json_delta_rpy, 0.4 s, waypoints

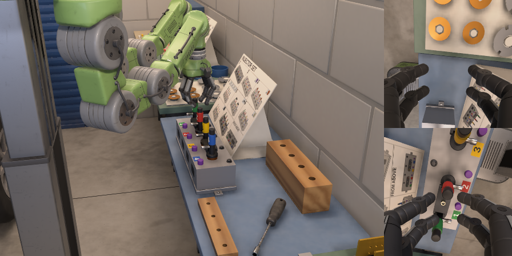R 380 192 199, 0 0 -100, -97 -26 -1, 30, tips 19 -25 147, 18 21 146, -18 21 146, -18 -21 146. L 389 567 198, 0 0 -100, 100 9 0, 55, tips 18 36 147, 18 -36 146, -18 -36 147, -18 37 146. Base. Camera 131 -1096 682, 16 90 -41, 98 -18 -2

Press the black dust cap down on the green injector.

{"right": {"position": {"x": -0.7, "y": 1.6, "z": -8.7}, "rotation": {"roll": -0.1, "pitch": 0.2, "yaw": 0.0}, "grip": 0.21, "thumb": {"thumb_x": 0.0, "thumb_y": 2.7, "thumb_z": -0.9}, "index": {"index_x": 0.0, "index_y": -0.8, "index_z": -0.8}, "middle": {"middle_x": 0.0, "middle_y": -1.0, "middle_z": -0.6}, "ring": {"ring_x": 0.0, "ring_y": 0.3, "ring_z": 0.4}}, "left": {"position": {"x": 0.4, "y": 0.4, "z": -0.3}, "thumb": {"thumb_x": 0.0, "thumb_y": 0.0, "thumb_z": -0.7}, "index": {"index_x": 0.0, "index_y": -0.1, "index_z": -0.1}, "middle": {"middle_x": 0.0, "middle_y": 0.3, "middle_z": 0.0}, "ring": {"ring_x": 0.0, "ring_y": -0.3, "ring_z": 0.2}}}
